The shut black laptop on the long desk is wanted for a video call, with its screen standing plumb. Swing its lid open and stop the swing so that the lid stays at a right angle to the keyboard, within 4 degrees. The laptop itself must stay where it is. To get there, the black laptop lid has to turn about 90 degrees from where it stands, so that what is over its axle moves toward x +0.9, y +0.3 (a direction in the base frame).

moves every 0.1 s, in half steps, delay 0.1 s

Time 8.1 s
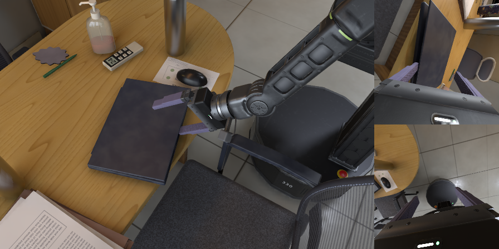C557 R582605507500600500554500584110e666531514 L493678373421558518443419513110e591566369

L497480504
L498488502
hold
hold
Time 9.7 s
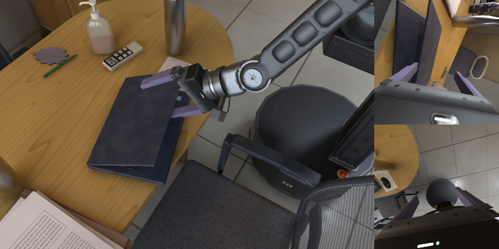C557 R582605507500600500554500584110e666531514 L486657375421558519443419513110e594555376

L453430512
L449434513
L443438514
L438442515
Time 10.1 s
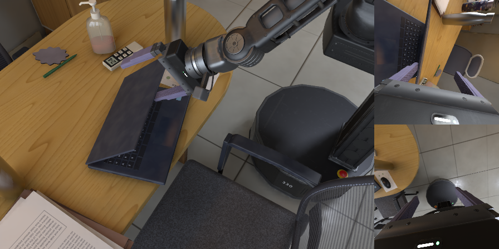C557 R582605507500600500554500584110e666531514 L475643378421558519443419513110e594551382

L434450515
L432456516
L432464516
L434472517
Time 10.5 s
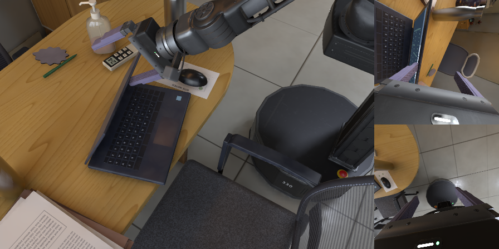C557 R582605507500600500554500584110e666531514 L463634381421558519443419513110e588552385

L438478515
L443484514
L453488512
L461492511
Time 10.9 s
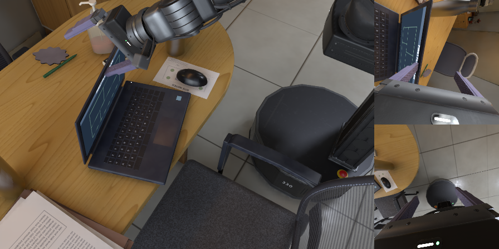C557 R582605507500600500554500584110e666531514 L447630384421558519443419513110e579557389

L468494507
L477496504
L489496504
hold
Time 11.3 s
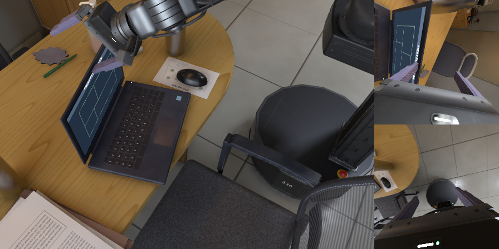C557 R582605507500600500554500584110e666531514 L441629386421558519443419513110e573561391

hold
hold
L519496497
L540494493
L566488483
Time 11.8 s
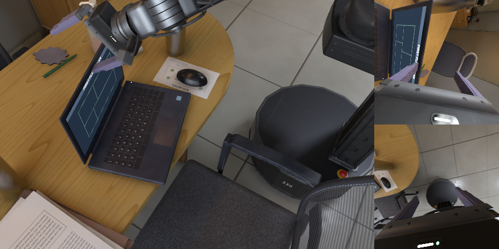C557 R581605507500600500554500584110e666531514 L442629386421558519444418513110e574561391

L585482481
L593476480
L593472480
L578472483
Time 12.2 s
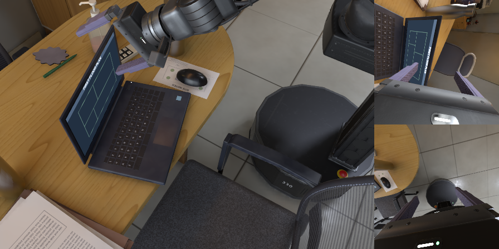C557 R582605507500600500554500584110e666531514 L459626381420557518444418513110e587550388

L557478490
L534486494
L517494497
hold
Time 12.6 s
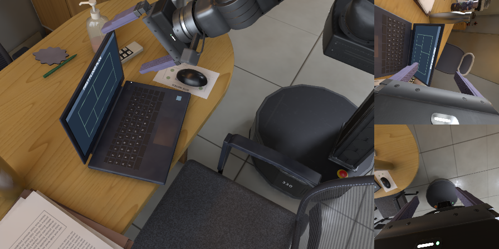C557 R582605507500600500554500584110e666531514 L471621379420557518444418513110e597543391

hold
hold
hold
hold
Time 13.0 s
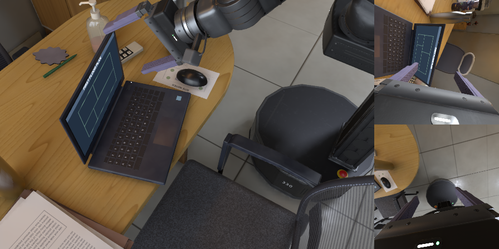C557 R582605507500600500554500584110e666531514 L472621379420558519444418513110e597543391

hold
L504496501
hold
hold
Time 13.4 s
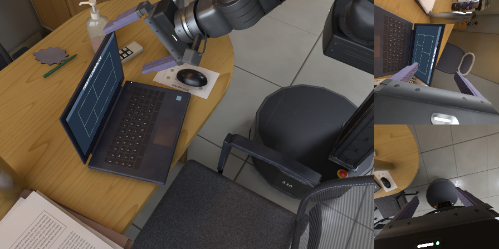C557 R582605507500600500554500584110e666531514 L472621379421558519444418513110e597543391

hold
L502498500
done
